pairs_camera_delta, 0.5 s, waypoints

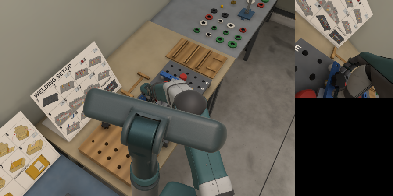R 13 1 1393, 20 47 86, -57 -66 49, 49, tips 15 15 125, 24 79 126, 6 79 125. Base. Camera 2050, 0 -60 -80

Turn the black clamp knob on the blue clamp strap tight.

position x=+0 y=+0 z=+0 rotation rx=-0.1 ry=-0.1 rz=+0.1 grip=-14 thumb thumb_x=+0 thumb_y=+5 thumb_z=+0 index index_x=+0 index_y=-9 index_z=+0 middle middle_x=+0 middle_y=-8 middle_z=+0
